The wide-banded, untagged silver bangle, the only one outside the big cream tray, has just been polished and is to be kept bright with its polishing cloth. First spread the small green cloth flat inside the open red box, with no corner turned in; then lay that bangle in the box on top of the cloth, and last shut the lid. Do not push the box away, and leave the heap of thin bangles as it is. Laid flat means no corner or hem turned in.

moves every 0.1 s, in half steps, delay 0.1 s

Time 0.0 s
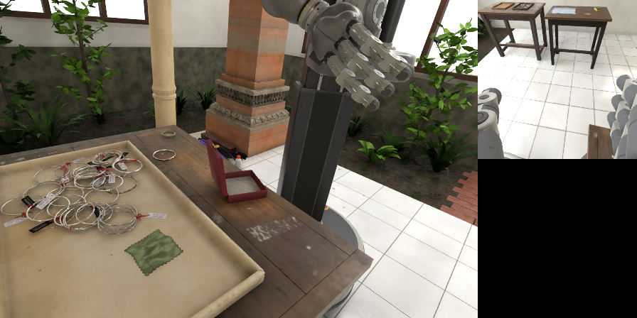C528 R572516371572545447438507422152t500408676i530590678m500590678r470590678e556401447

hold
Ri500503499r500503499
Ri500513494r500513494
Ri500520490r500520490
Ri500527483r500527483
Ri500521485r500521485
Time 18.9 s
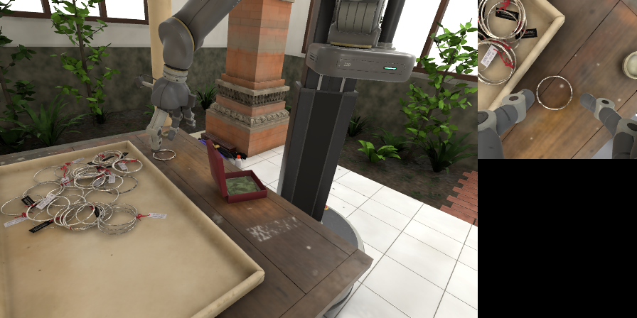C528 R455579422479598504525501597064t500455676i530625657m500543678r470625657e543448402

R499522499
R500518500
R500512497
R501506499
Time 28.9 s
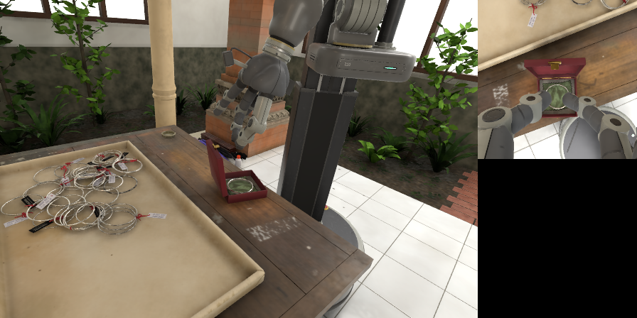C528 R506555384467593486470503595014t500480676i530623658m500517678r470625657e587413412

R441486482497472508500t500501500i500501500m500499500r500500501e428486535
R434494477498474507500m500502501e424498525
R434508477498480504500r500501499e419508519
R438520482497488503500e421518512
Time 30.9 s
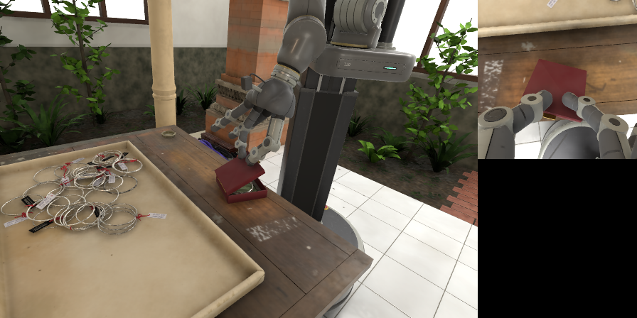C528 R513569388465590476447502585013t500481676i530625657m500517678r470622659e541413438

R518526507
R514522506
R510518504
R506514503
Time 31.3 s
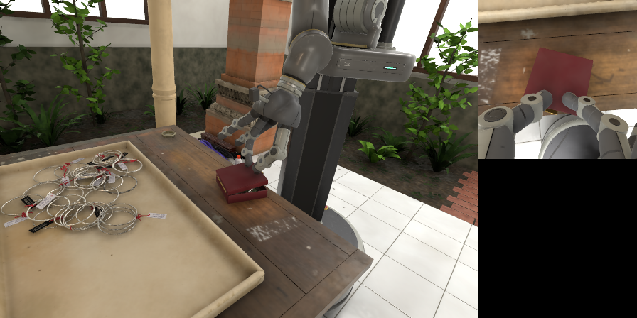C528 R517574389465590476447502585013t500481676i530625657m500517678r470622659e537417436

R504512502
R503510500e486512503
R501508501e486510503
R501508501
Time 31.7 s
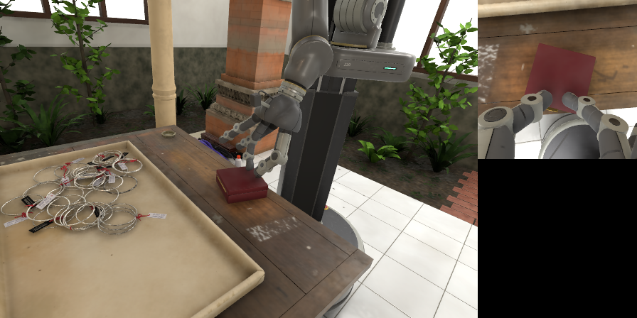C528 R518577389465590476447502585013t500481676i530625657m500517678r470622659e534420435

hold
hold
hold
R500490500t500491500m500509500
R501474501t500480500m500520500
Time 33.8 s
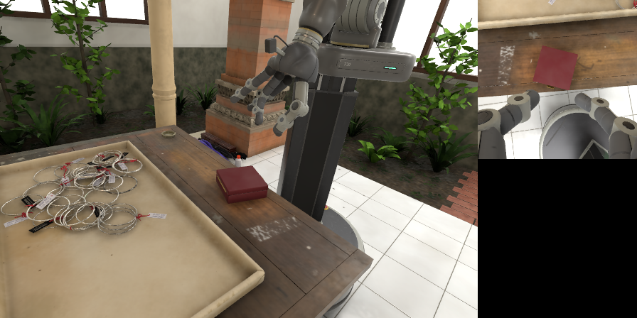C528 R524550396467591477447502585049t500463676i530625657m500535678r470622659e564397449

hold
hold
hold
hold
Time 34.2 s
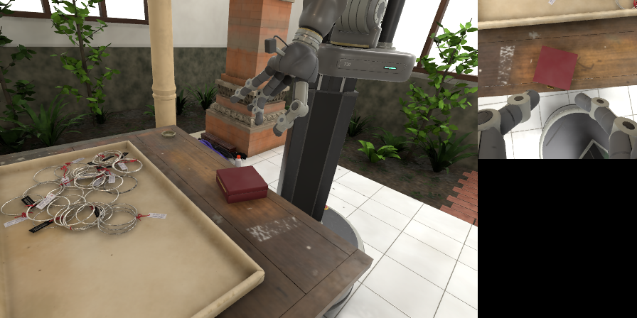C528 R524550396467591477447502585049t500463676i530625657m500535678r470622659e564397449

hold
hold
hold
hold
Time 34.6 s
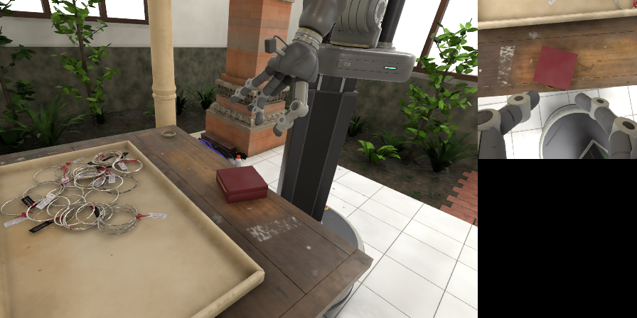C528 R524550396467591477447502585049t500463676i530625657m500535678r470622659e564397449

done
